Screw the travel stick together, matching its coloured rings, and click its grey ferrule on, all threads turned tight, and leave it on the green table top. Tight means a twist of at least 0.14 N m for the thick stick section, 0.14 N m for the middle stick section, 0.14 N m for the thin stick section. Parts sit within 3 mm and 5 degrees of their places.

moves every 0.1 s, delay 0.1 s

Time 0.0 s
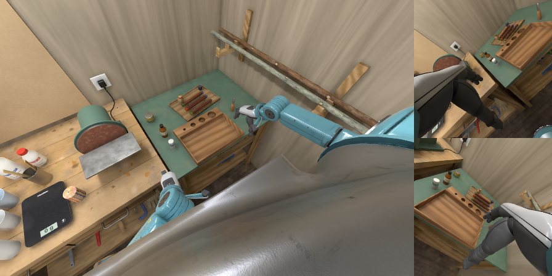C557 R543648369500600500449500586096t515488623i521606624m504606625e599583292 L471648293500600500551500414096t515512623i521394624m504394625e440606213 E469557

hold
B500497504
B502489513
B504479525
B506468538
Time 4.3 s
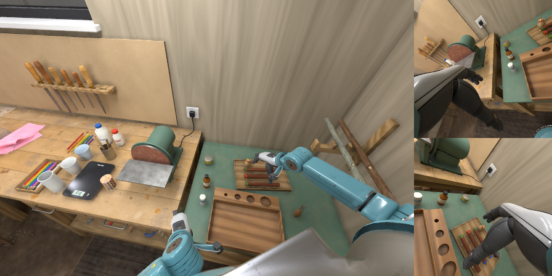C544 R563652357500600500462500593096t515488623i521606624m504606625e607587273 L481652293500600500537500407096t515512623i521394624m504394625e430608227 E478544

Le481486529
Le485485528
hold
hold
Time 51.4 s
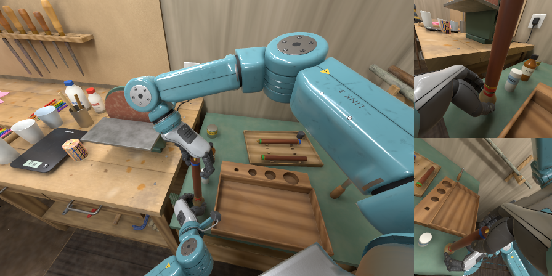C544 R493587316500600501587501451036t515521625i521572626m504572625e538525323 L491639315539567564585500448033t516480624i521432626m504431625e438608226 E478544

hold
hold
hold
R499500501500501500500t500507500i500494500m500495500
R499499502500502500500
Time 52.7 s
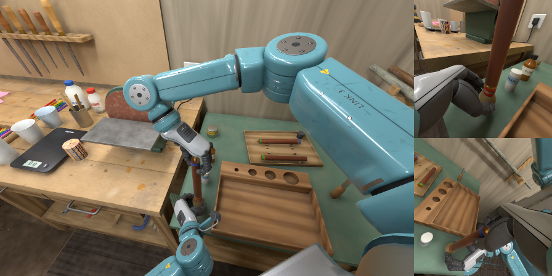C544 R493587316500600500586500449019t515528625i521563626m504562626e537525323 L491638315539567564585500448033t515480624i521432626m504431625e438608226 E478544

R500501501500519500500e505493500
R500501501500529500500i499487496m500494498
R500501500500540500500e522500504
R500501500500548500500t504520493i498486495m501494497
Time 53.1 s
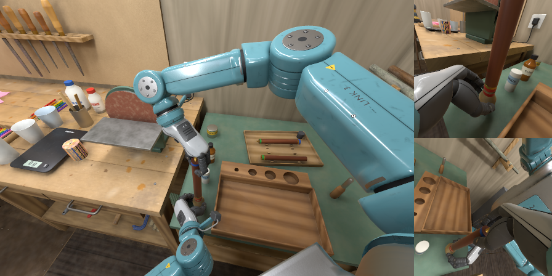C544 R493587316500600501558501418017t514530625i522562626m504562625e542523323 L491639315539567564585500448033t515480624i521432626m504432625e438608226 E478544

R500501500500551500500t504522492i498485494m501494497
R500501500500552501500t504523492i498484494 Lt499471491m501510496
R500500500500552501500e545500501
R500500500500552500500e544494497
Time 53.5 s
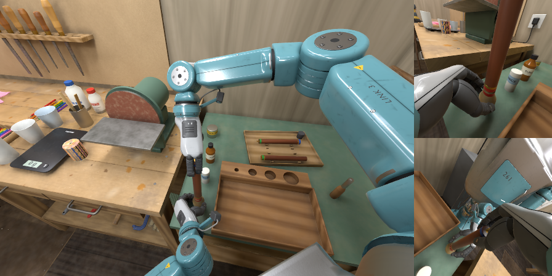C544 R493587316500600501495501400017t514530625i521562626m504562625e554524325 L491638315539567564585500448033t515480624i521432626m504431625e437608226 E478544

R499500500499552500500
R499500500500552501500e542487490 Le501498500
R500501501500552501500
R499501501500551501500e526476486
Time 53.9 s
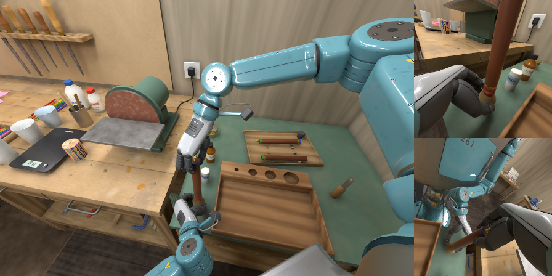C544 R493587316501600501421501439017t514530625i521562626m504562625e576518321 L491638315539567564585500448033t515480624i521432626m504431625e437608226 E478544

R499500500499542501500e516478488
R499500500500530500500e508485492
R499500501500516500500
hold
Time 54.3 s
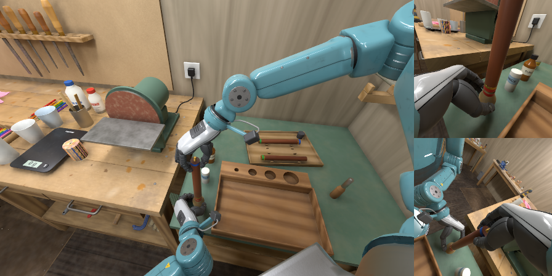C544 R492587316501600500402501481017t514530625i521562626m504562625e581511317 L491638315539567564585500448033t515480624i521432626m504431625e437608226 E478544

R500500501500501500500t505523492
hold
R499500500
hold
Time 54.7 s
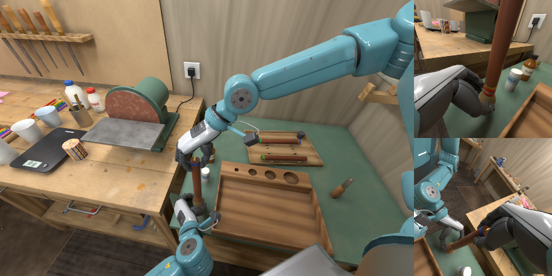C544 R492587316501600500402501481017t515530625i521562626m504562625e581511317 L491638315539567564585500448033t515480624i521432626m504431625e437608226 E478544

hold
Re504510502
Re508521504
Re508525504
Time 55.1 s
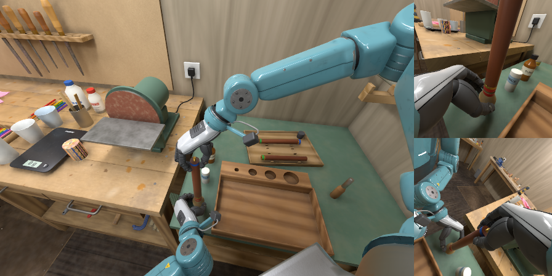C544 R492587316501600500402501481017t515530625i521562626m504562625e583516318 L491639315539567564585500448033t515480624i521432626m504431625e437608226 E478544

Re508525503 Le501501500
Re507526502 Le500501500
Re506526502
Re505521501
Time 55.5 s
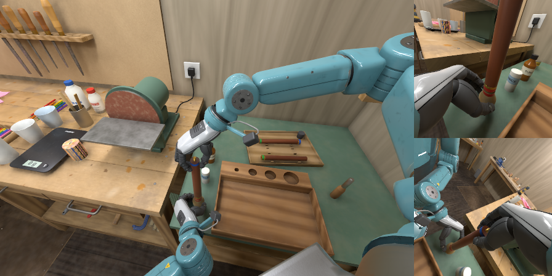C544 R492587316501600500402501481017t515530625i521562626m504562625e586526319 L491638315539567564585500448033t515480624i521432626m504431625e437608226 E478544

hold
hold
hold
R500500500500499500500t504519494i499487496m500495498
R500500500500497500500t501507499i500495499m500498500
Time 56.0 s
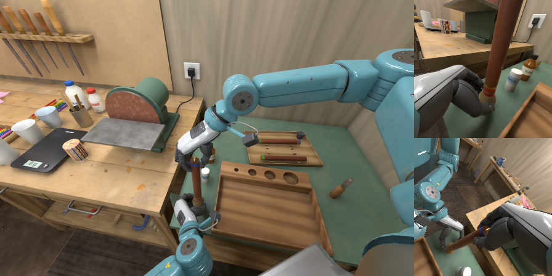C544 R492587316501600500402501481017t515530625i521563626m504562625e586529319 L491639315539567564585500448033t515480624i521432626m504431625e437608227 E478544

R500500500500494500500t500499500i500501500m500501500
R500500500500491500500t500499500
R500501501500483500500t500499500i500502500m500502500
R500501500500473500500t500499500i500502500m500503500
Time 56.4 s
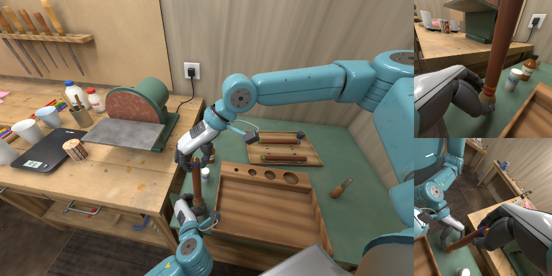C544 R492587316500600501404501470021t516527625i521564626m504563625e584531320 L491639315539567564585500448033t515480624i521432626m504431625e437608227 E478544

R500500500499462500500t499496500i500505500m500505500
R500500500499454500500t499492499i500507499m500508500
R500500501500449500500t500494499
R501500501500448500500t500497499e457503509
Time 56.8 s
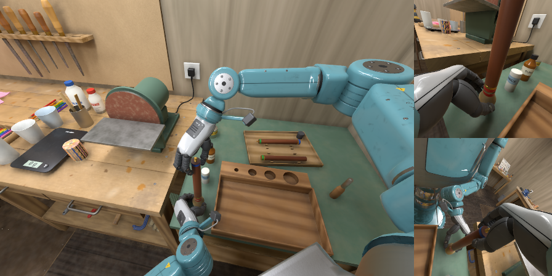C544 R492587316500600500429500429030t515524625i521569626m504568625e576535323 L491639315539567564585500448033t515480624i521432626m504431625e437608226 E478544

R501500500500449500500i500501500
R500500501500449500500t500501500
R500501501501449500500e455498501
R500501501501449500500e458492498
